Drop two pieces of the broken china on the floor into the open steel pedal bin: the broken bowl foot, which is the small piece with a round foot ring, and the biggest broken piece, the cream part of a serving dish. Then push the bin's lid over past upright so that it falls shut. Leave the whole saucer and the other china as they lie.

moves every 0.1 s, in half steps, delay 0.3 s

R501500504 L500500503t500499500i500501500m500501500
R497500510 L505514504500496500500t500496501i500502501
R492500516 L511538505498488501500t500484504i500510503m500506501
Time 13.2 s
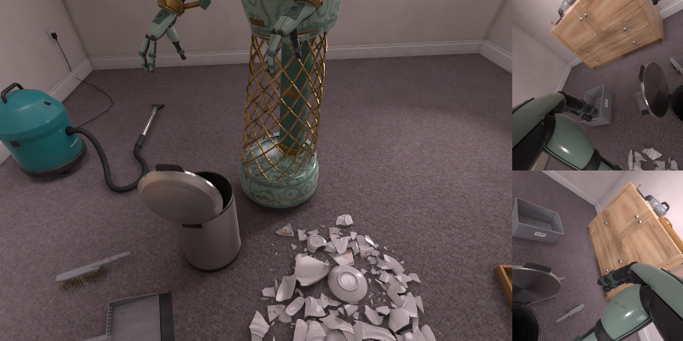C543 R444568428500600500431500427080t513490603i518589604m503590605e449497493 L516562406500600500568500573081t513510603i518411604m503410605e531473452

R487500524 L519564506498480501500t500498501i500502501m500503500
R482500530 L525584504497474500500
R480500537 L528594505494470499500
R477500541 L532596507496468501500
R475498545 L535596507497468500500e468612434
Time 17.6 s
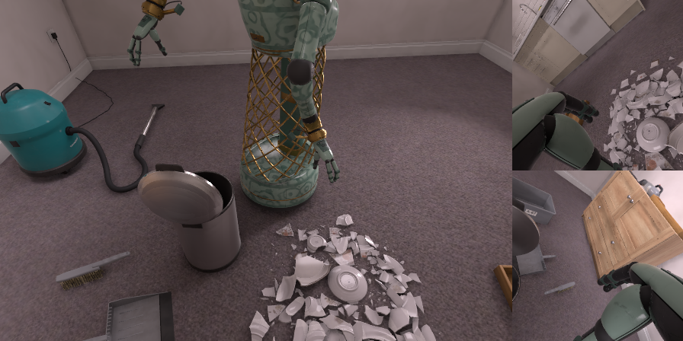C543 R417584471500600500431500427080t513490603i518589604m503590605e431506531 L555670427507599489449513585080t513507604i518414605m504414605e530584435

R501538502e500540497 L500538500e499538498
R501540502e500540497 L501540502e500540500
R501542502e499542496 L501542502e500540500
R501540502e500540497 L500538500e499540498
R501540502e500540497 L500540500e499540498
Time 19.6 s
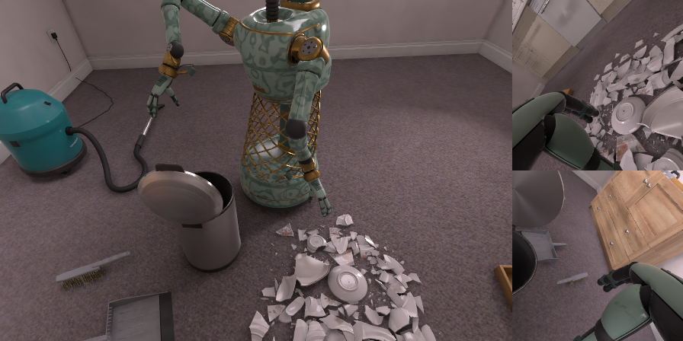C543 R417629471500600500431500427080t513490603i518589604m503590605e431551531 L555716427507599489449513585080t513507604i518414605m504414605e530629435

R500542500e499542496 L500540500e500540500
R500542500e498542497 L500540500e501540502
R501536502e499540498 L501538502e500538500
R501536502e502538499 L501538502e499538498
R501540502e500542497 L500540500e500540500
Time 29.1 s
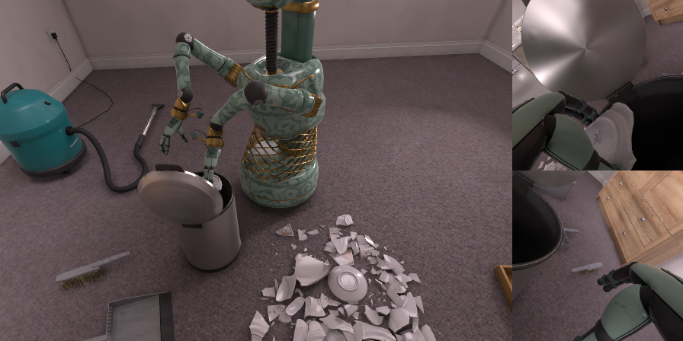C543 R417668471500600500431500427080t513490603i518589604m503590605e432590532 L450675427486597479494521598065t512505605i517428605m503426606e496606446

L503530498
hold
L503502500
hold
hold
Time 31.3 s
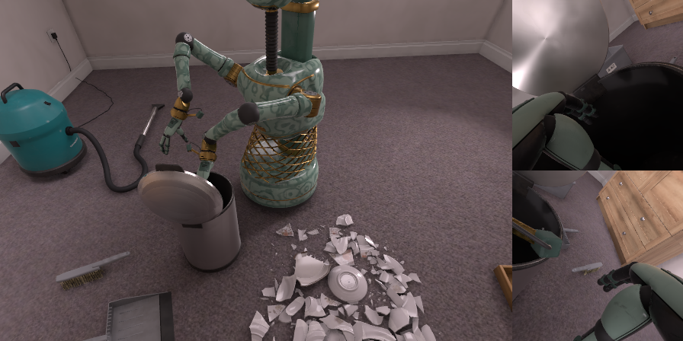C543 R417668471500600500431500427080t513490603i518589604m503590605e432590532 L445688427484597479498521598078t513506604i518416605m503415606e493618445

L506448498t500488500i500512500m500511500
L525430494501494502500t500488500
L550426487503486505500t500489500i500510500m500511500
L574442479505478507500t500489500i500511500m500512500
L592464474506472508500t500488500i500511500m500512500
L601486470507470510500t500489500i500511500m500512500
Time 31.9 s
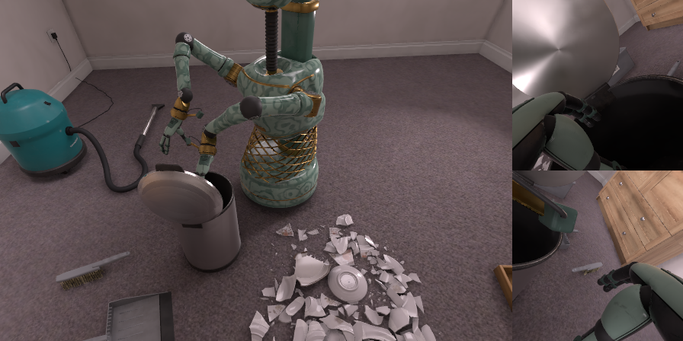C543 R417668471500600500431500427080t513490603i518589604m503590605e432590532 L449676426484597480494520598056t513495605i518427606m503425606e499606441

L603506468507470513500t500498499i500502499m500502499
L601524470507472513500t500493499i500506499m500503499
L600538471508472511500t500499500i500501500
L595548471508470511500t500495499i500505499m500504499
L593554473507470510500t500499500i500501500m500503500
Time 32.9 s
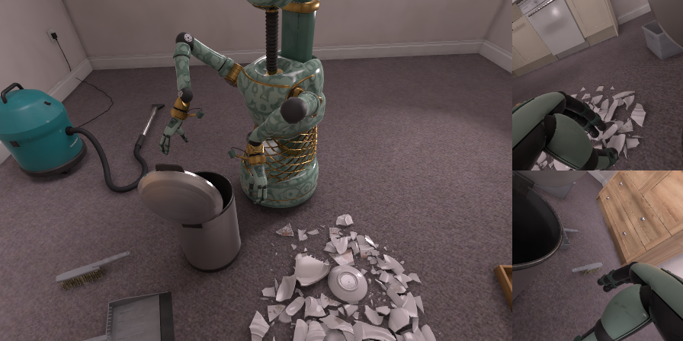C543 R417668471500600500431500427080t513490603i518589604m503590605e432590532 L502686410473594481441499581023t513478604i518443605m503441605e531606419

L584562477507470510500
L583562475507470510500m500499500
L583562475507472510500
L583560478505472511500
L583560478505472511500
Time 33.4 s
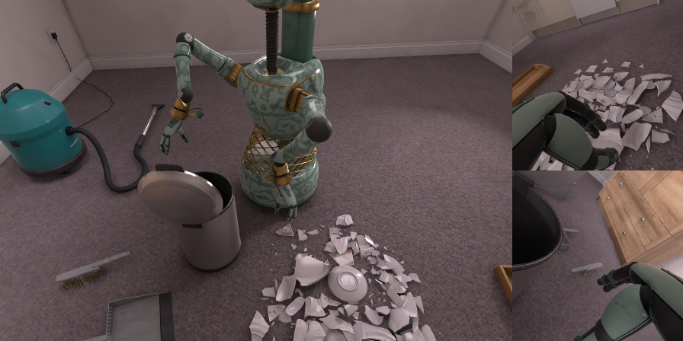C543 R417668471500600500431500427080t513490603i518589604m503590605e432590532 L523702404469593480423488563024t513479604i518442605m503442605e549617415

L581562476507470510500
L581562476507470510500
L580560477506472508500
L576556480506474508500
L562544483505478507500
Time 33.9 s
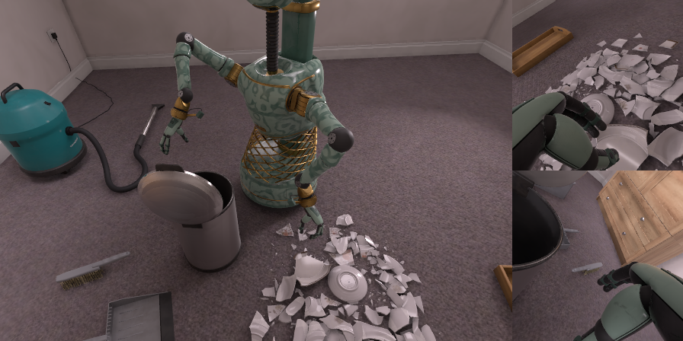C543 R417668471500600500431500427080t513490603i518589604m503590605e432590532 L546720397465591477411475538025t513480604i518442605m503441605e563627417

L545532487503484505500
L524516495
L506504501498498501500
hold
L500498500500500500500
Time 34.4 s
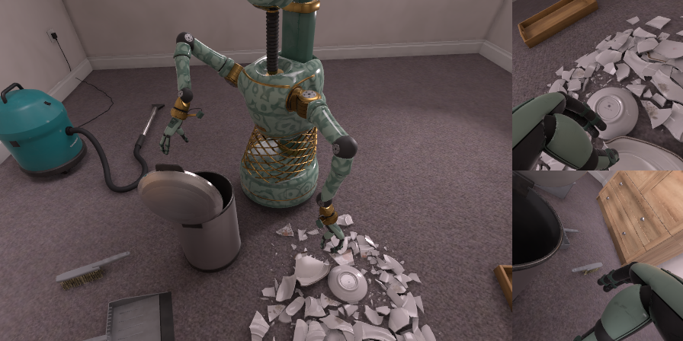C543 R417668471500600500431500427080t513490603i518589604m503590605e432590532 L563732392463589474407468519025t513480604i518442605m503441605e565634418

hold
hold
L498500501
hold
R501504502 L500504500
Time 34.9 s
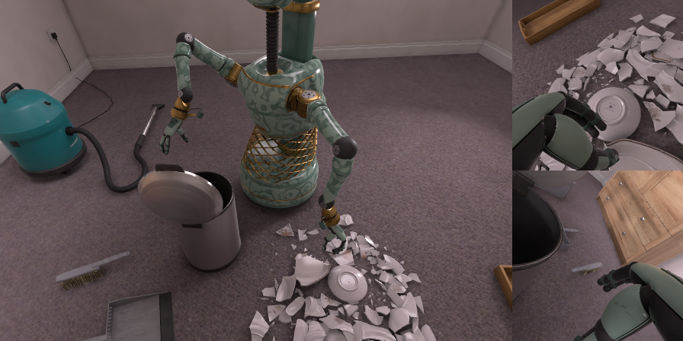C543 R417668471500600500431500427080t513490603i518589604m503590605e432590532 L563732392463589474407467519025t513480604i518442605m503441605e565634418

R501518502e499520498 L500516500e500520500
R500536500e499536498 L501532502e503536500
R500546500e498544497 L501544502e497546500
R501546502e497544495 L500548500e493548497
R500542503e499542498 L498542501e494544499
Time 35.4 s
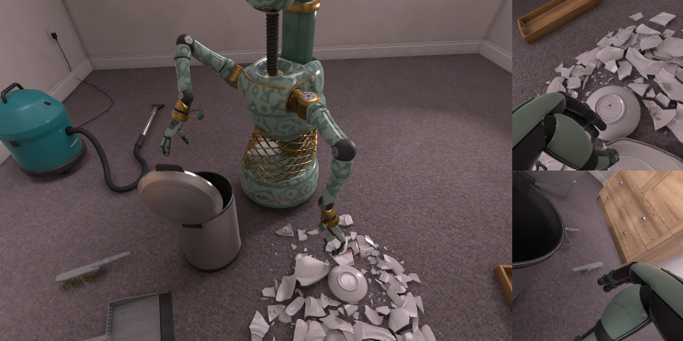C543 R418673471500600500431500427080t513490603i518589604m503590605e431594531 L563737392463589474407467519025t513480604i518442605m503441605e565638418

R500530503e506534501 L498528501e506532501
R501514502 L500512500
hold
hold
hold
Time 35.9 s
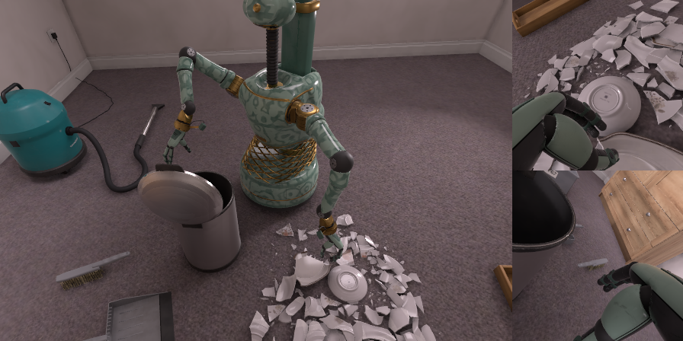C543 R418682471500600500431500427080t513490603i518589604m503590605e432603532 L563746392463589474407467519025t513480604i518442605m503441605e565648418

R498500501
L503502500
L513516498
L523534494
L527546493
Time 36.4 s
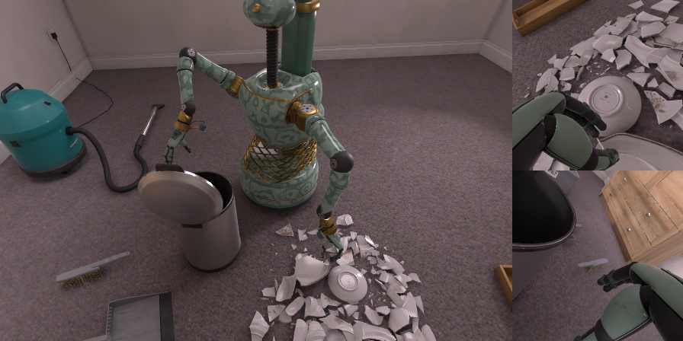C543 R417682471500600500431500427080t513490603i518589604m503590605e432603532 L563746392463589474407467519025t513480604i518442605m503441605e565648418

L528550495
L519546499499498498500
L506540501
L497530502
L491520501500500500500
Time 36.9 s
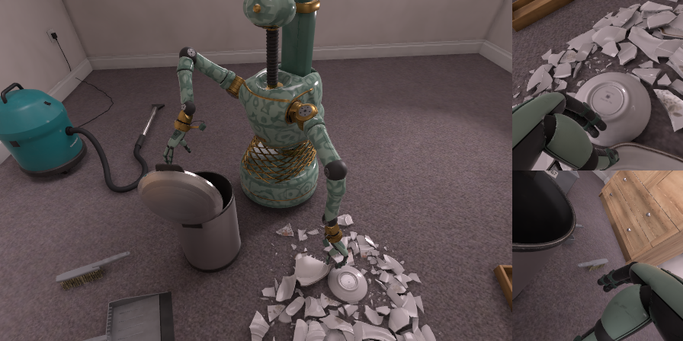C543 R417682471500600500431500427080t513490603i518589604m503590605e432603532 L570758391464589474407468518025t513480604i518442605m503441605e561660420

L487514502
L486512500
L486512500
L485510503
L490506503
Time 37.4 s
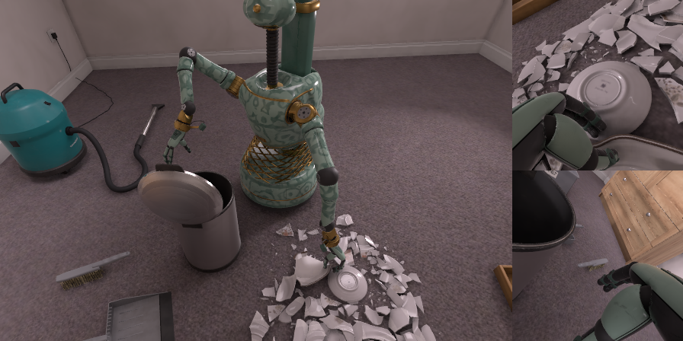C543 R417682471500600500431500427080t513490603i518589604m503590605e432603532 L567765391464589473407468518025t513480604i518442605m503442605e556667422

L496504501m500499501
hold
hold
Lt500496500i500504500m500503501
hold
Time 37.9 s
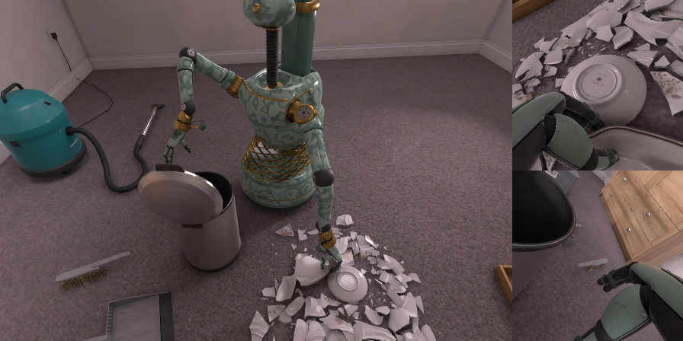C543 R417682471500600500431500427080t513490603i518589604m503590605e432603531 L565766391464590473407468518024t513480604i518442605m504444605e554668423

Lt500496500i500504500m500504500
Lt500496500i500505500m500505500
Lt500496500m500505500
Li500505500m500505500
Lt500496500i500505500m500505500
Lt500496500i500505500m500505500
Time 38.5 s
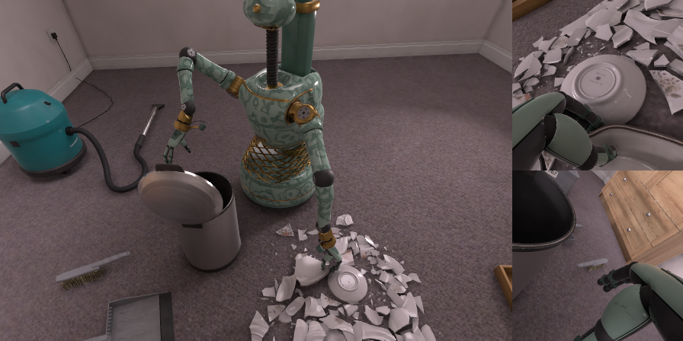C543 R417682471500600500431500427080t513490603i518589604m503590605e432603532 L565766391464589474407468518012t513474604i518448605m504450605e554668423

Lt500501500i500505500m500505500
Lt500496499i500503499m500501499
Lt501488496i499507497m500503498
Lt502479493i499510495m500504497
L501490502t502479492i499511495m500506497
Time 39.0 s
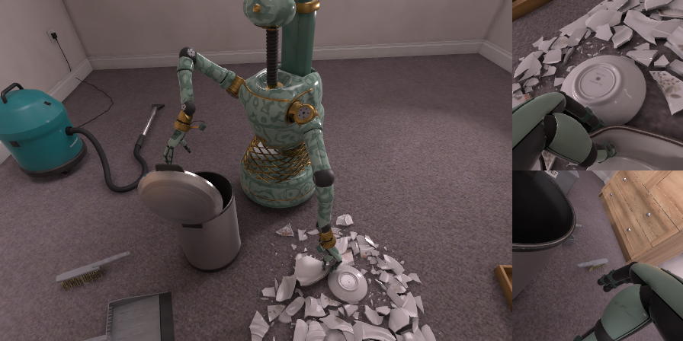C543 R417682471500600500431500427080t513490603i518589604m503590605e432603532 L565766391464589474407468518007t513474605i518454606m503455606e554668423

L503476505t502480492m501507496
L500464507m501508496
L497458510
L491452511
L484442516
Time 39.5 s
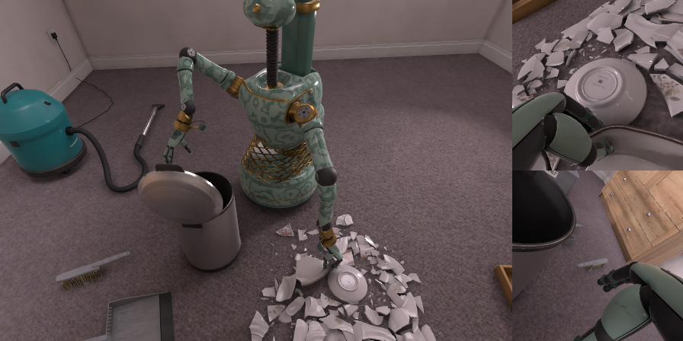C543 R417682471500600500431500427080t513490603i518589604m503590605e432603532 L565762392464589474407468518001t513469604i517456604m504455605e557663420

L480432517
L479428515
L482428513
L486430508
L489450505e544476520
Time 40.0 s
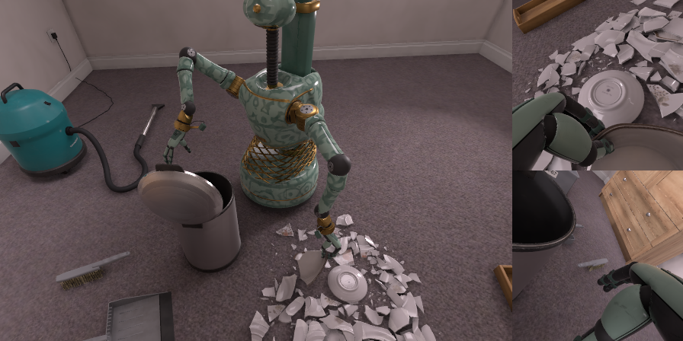C543 R417682471500600500431500427080t513490603i518589604m503590605e432603532 L561745396464590474407468518000t514470604i517457604m504457604e566647418

L494478502t501481492m500504498e521494512
L497494500e504500502
Le499502498
hold
hold
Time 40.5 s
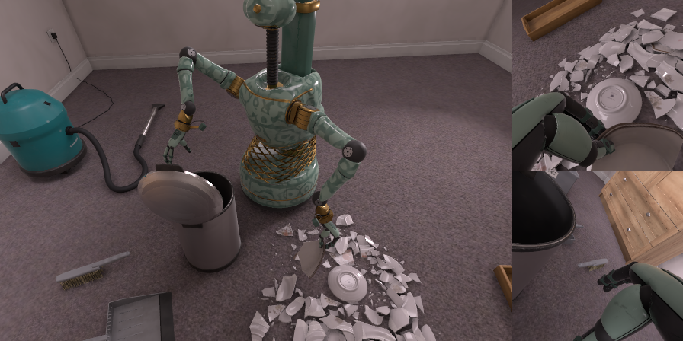C543 R417682471500600500431500427080t513490603i518589604m503590605e432603532 L559735398464590474407468518000t514470604i517457604m504457604e574640422

L493474500
Re499500496 L480450502e515474511
L465432506e483442493
L459416505e465418488
L456408504
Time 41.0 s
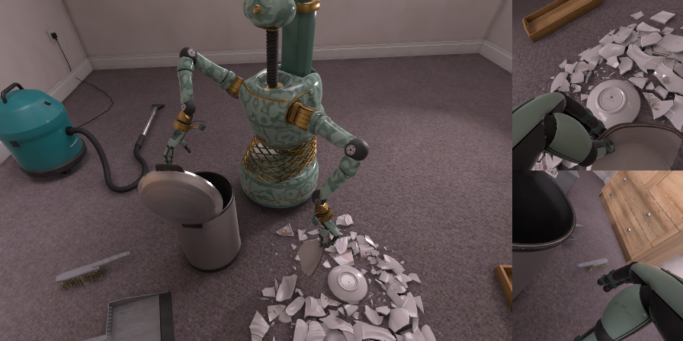C543 R418682471500600500431500427080t513490603i518589604m503590605e432603532 L556730398464589474407468518000t514470604i517457604m504457604e577638424

L453408506t500481492i500508497m500504499
L450408506
L449410507
L445412512e477440526
L443414516
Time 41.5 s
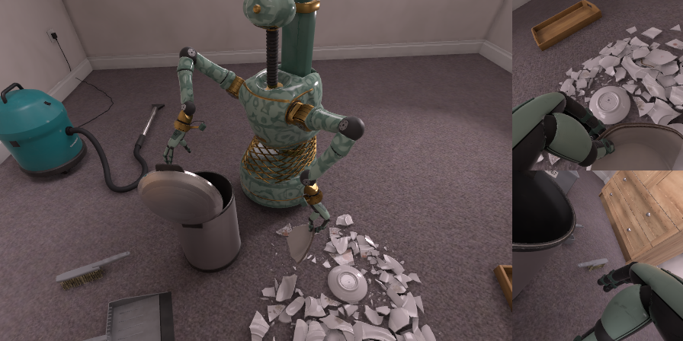C543 R417682471500600500431500427080t513490603i518589604m503590605e432603531 L544706399464590474407468518000t513470604i517457604m504457604e566615424

L440416519500502503500
L438420520
L435422522498500504500e482474520
L433424523
L431426524499502506500
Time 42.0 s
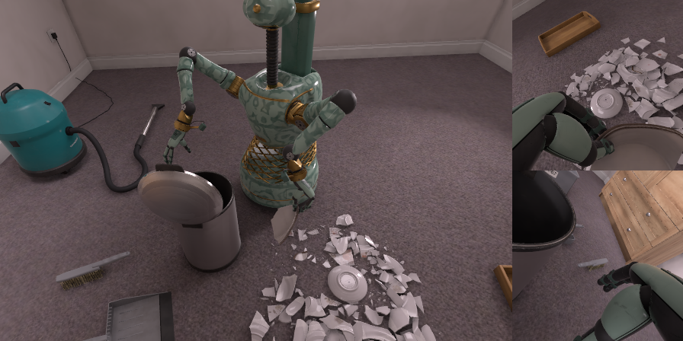C543 R417682471500600500431500427080t513490603i518589604m503590605e432603531 L528682404464589474407468518000t513470604i517457604m503457604e560599433

L428430529
L426432531
L424436532499502506500e455486513
L420440533497502507500e456498500
L419444531497500507500e445498502
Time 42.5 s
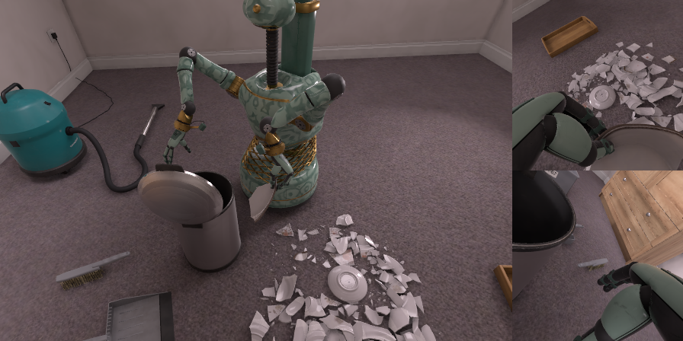C543 R417682471500600500431500427080t513490603i518589604m503590605e432603531 L509662411462588473408466519000t513470604i518457604m503457604e551592439

L416452533499500508500
L411462534499500508500
L406478533497500510500
L404496531495500511500
L407518527497500512500
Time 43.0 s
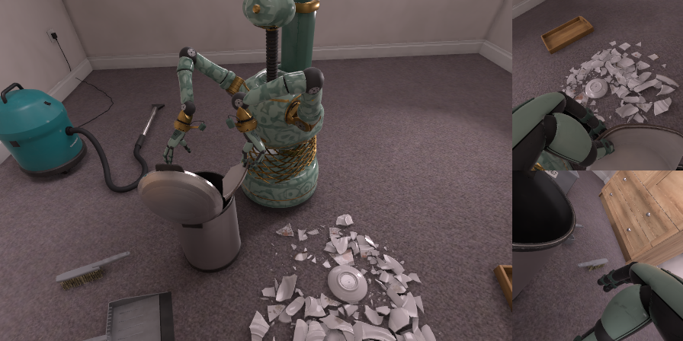C543 R417682471500600500431500427080t513490603i518589604m503590605e432603531 L486648420458586471409463520000t513470604i518457604m503457604e535590444

L411536524497498512500
L428560517497498510500
L449580512499500508500
L475590506
L494590499
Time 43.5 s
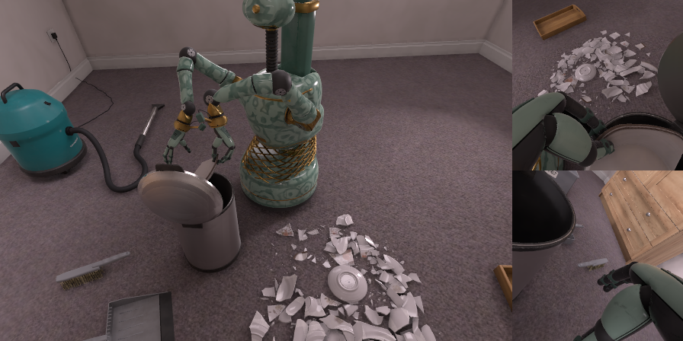C543 R417682471500600500431500427080t513490603i518589604m503590605e432603531 L462655428453582468412457521000t513469604i518457604m503457604e513596449

L502572499500500503500
L502550499
L503526500
hold
hold
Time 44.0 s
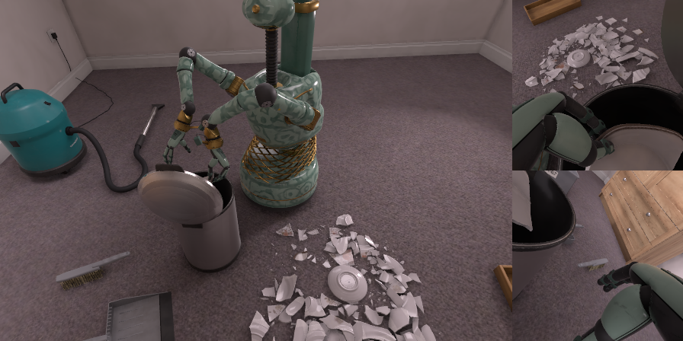C543 R417682471500600500431500427080t513490603i518589604m503590605e432603532 L458676429451581468413455521000t513470604i518457604m503456604e505604447

hold
Lt500485494i500505498m500503499
Lt500495498i500502499m500501499
Lt500501500i500499500m500499500
Lt500502500i500498500m500498500
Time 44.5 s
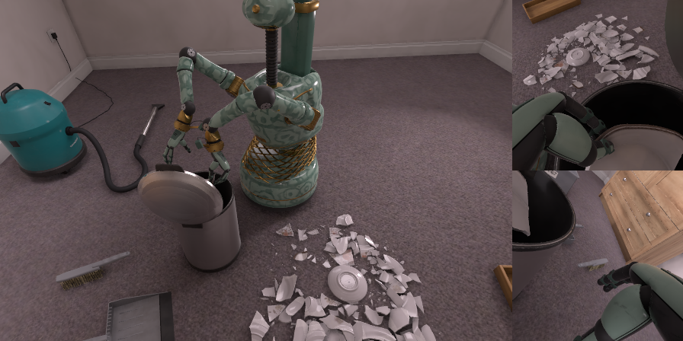C543 R417682471500600500431500427080t513490603i518589604m503590605e432603532 L458677429451581468413455521000t513470604i518457604m503456604e505605447

Lt500502500i500497500m500497500
L500500500t500503500i500496500m500497500
Lt500511500i500486501m500486500
Lt500514500i500482501m500482501
hold
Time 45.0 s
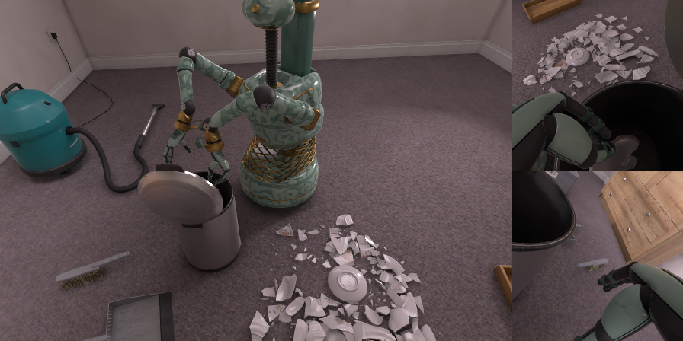C543 R417682471500600500431500427080t513490603i518589604m503590605e432603532 L458677429450581468413455521007t513473604i518453604m503453605e505605447

Li500491500
hold
hold
Lm500499500
hold
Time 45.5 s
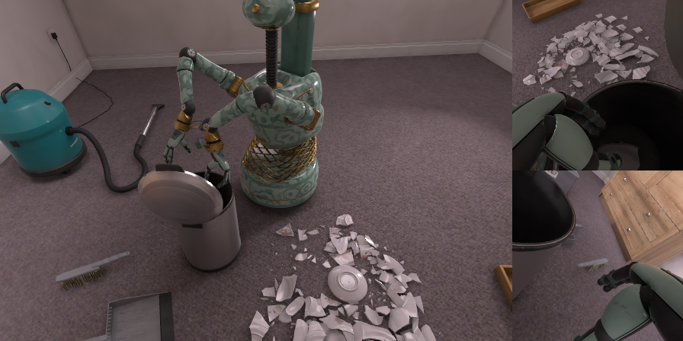C543 R417682471500600500431500427080t513490603i518589604m503590605e432603531 L458677429450581468413455521039t513486604i518435605m503435606e505605447

hold
hold
hold
L503474500498500504500e509486509
L507448495497500510500e525470507
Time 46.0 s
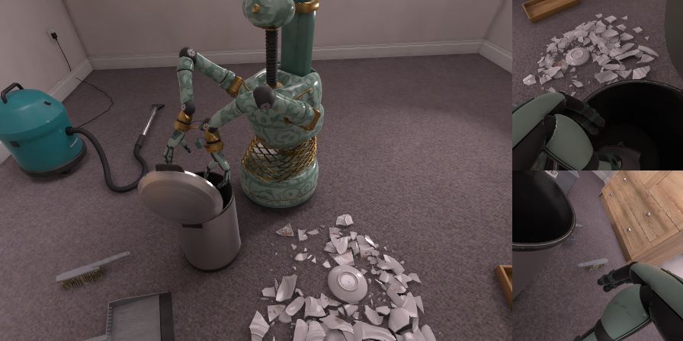C543 R417682471500600500431500427080t513490603i518589604m503590605e432603531 L458677429450581468413455521040t513487604i518435605m503434606e505605447

L524436478497500517500e551458493
L543434457497500520500
L559442441495500521500
L566452434496500522500
L565458429496500522500
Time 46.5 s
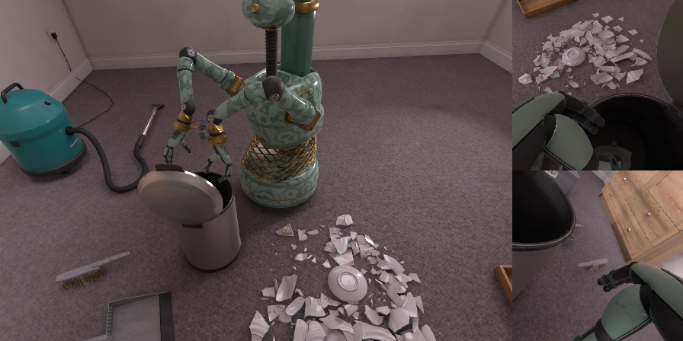C543 R417682471500600500431500427080t513490603i518589604m503590605e432603531 L463664424442574466419446522040t513487604i518435605m503434606e517596446

L561460424495500521500
L554466417496500518500
L543472408496498515500
L524480399495498513500
L509488395495498511500
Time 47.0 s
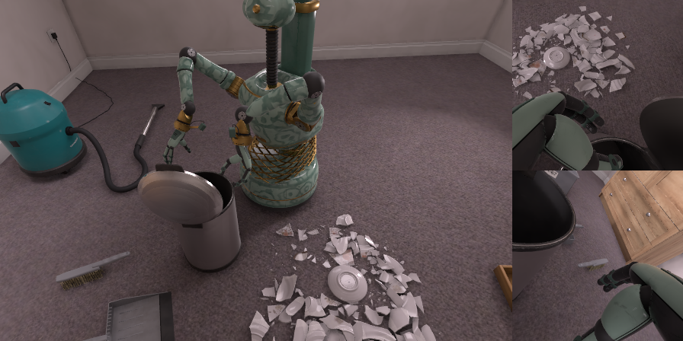C543 R417682471500600500431500427080t513490603i518589604m503590605e432603532 L479652403428559465432431525040t513487604i518435605m503434606e544593437

L496496397496498508500
L483500407496498505500
L464500435498500504500
L447498471
L456498507
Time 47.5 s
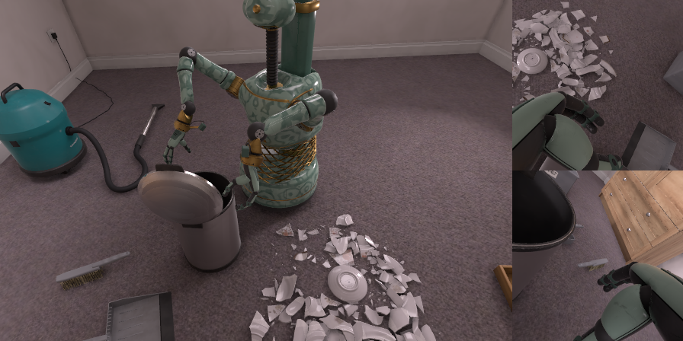C543 R417682471500600500431500427080t513490603i518589604m503590605e432603532 L480649376423551463438426526040t513487604i518435605m503434606e545602427

L473498531
L490498541
L499498543
L503498545
L504498547500500500500
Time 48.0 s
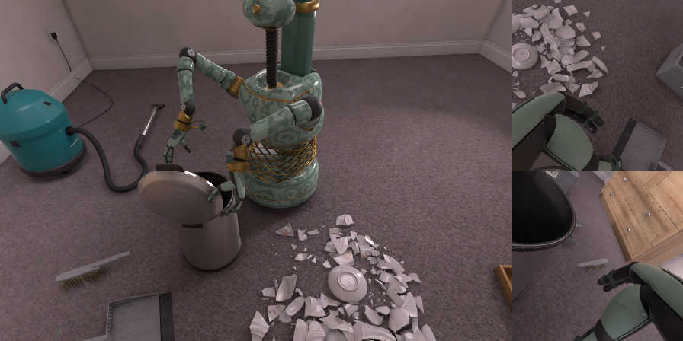C543 R417682471500600500431500427080t513490603i518589604m503590605e432603532 L471648378422550463439425526040t513487604i518435605m503434606e538602428

L504500547t498500500e502478520
L504500547
L503502549
L506504550
L518502546t498501501
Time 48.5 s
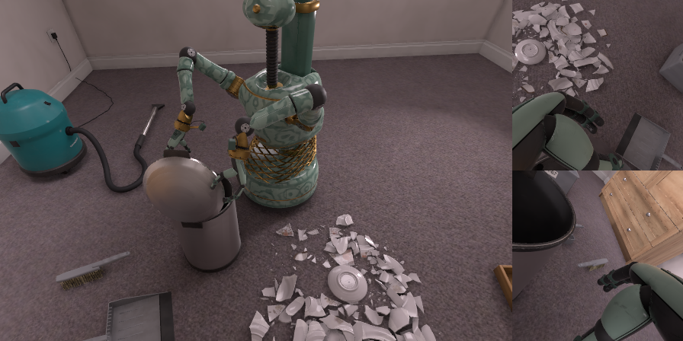C543 R417682471500600500431500427080t513490603i518589604m503590605e432603531 L472648390422550462439425526040t513487604i518435605m503434606e540596433

L537500538t499501501
L565498525t501500500
L588496516e591518497
L592500515e606550476
L588504516e603588456
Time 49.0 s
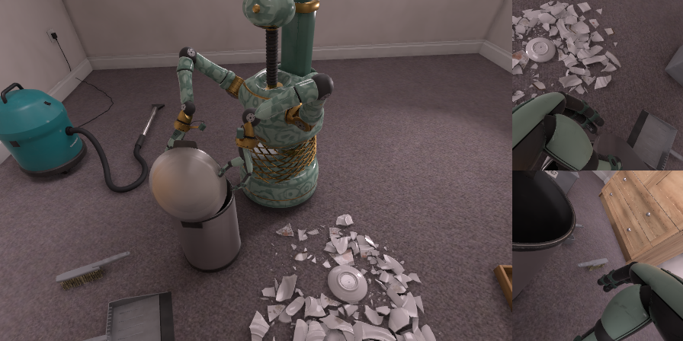C543 R417682471500600500431500427080t513490603i518589604m503590605e432603532 L481648401422550462439425527040t512488605i518435605m503434606e550593438

L574504514e580600457
L556504509e551584471
L532502504499498498500e524548485
L513500501
hold
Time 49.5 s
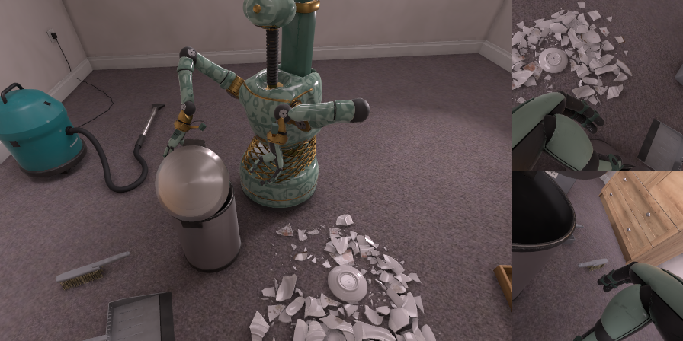C543 R417682471500600500431500427080t513490603i518589604m503590605e432603531 L502648405421549463440425527040t513487604i518435605m503434606e574613430

hold
hold
hold
L498500504
hold
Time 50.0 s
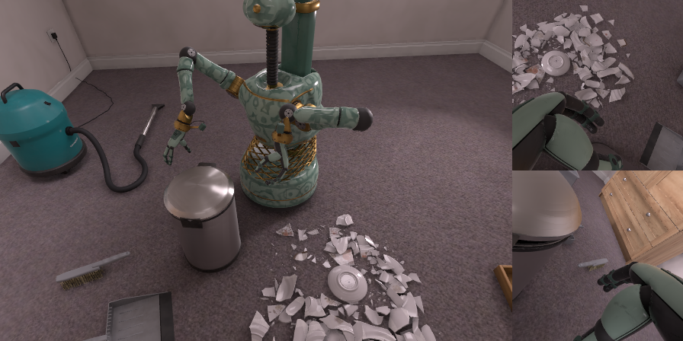C543 R417682471500600500431500427080t513490603i518589604m503590605e432603531 L503649405422550462439425526040t513487604i518435605m503434606e575616429

hold
hold
hold
hold
hold
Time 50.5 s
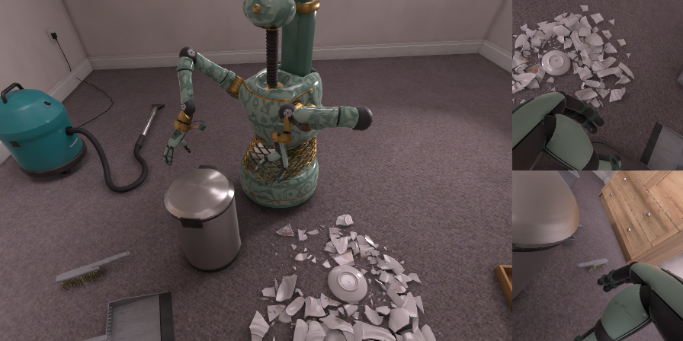C543 R417682471500600500431500427080t513490603i518589604m503590605e432603531 L503649405422550462439425526040t513487604i518435605m503434606e575615429

hold
hold
hold
hold
hold
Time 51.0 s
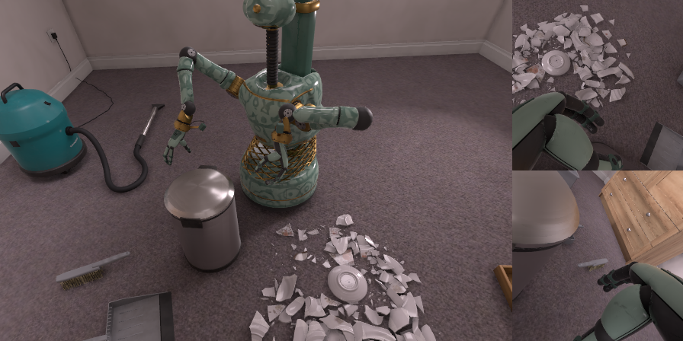C543 R417682471500600500431500427080t513490603i518589604m503590605e432603531 L503649405422550462439425526040t513487604i518435605m503434606e575615429

done
